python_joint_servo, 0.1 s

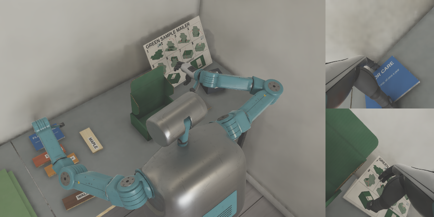R joints 57 89 -33 139 41 -57 64, 524 -337 1010, 50 -1 -86, 86 0 50, 72, tips 15 4 124, 21 90 125, 4 90 126. L joints 75 27 -28 53 37 -68 2, 738 350 832, 0 0 -100, -100 2 0, 96, tips 15 16 122, 21 -103 125, 4 -110 124. Torso joints 189. Base. Camera -395 500 2181, 52 -41 -75, -61 -79 1
right.servo_j([0.997, 1.562, -0.577, 2.422, 0.708, -0.998, 1.122])
right.gripper.move(0.072)
right.move_thumb(0.015, 0.004, 0.124)
right.move_index(0.021, 0.090, 0.125)
right.move_middle(0.004, 0.090, 0.126)
left.servo_j([1.304, 0.470, -0.491, 0.917, 0.652, -1.190, 0.040])
left.gripper.move(0.096)
left.move_thumb(0.015, 0.016, 0.122)
left.move_index(0.021, -0.103, 0.125)
left.move_middle(0.004, -0.110, 0.124)
torso.move(0.189)
base.move(0.000, 0.000, 0.000)

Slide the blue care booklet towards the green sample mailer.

right.servo_j([0.997, 1.561, -0.577, 2.422, 0.708, -0.999, 1.121])
left.servo_j([1.304, 0.469, -0.492, 0.914, 0.652, -1.191, 0.039])
left.gripper.move(0.090)
left.move_thumb(0.015, 0.013, 0.123)
left.move_index(0.021, -0.103, 0.124)
left.move_middle(0.004, -0.105, 0.125)
